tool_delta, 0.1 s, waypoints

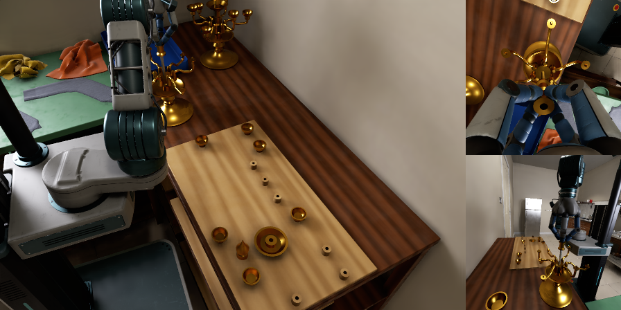R -236 554 1041, -2 100 0, -100 -2 2, 13, tips 0 -15 155, 16 0 157, 0 17 156, -16 0 157. Base. Camera 853, -1 72 69, 100 1 0

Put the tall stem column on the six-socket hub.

R500499530500500500487t500526482i457500463m500460468r543500465 B500500501
